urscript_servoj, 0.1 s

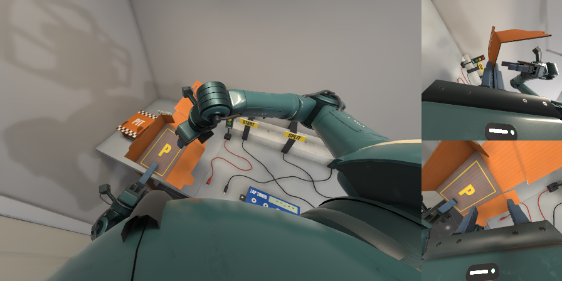R joints 70 37 -71 128 -123 89 58, 415 -63 244, 42 23 -88, 45 -89 -2, 65. L joints -18 3 -2 108 -68 49 -43, 400 74 169, 62 -74 25, -52 -15 84, 1. Torso joints 463. Base. Camera 103 -26 588, 62 -22 -75, -33 -94 0
servoj([1.2171, 0.6458, -1.2441, 2.2398, -2.1523, 1.5544, 1.0182]) # right
rq_move(103) # right
servoj([-0.3216, 0.0475, -0.0405, 1.8910, -1.1929, 0.8479, -0.7524]) # left
rq_move(252) # left
set_torso([0.463])
set_base([0.000, 0.000, 0.0000])

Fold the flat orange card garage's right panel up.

servoj([1.1446, 0.7075, -1.2206, 2.2717, -2.1835, 1.4787, 1.0786]) # right
servoj([-0.2782, 0.0892, -0.0403, 1.8539, -1.1524, 0.8316, -0.5771]) # left
rq_move(254) # left
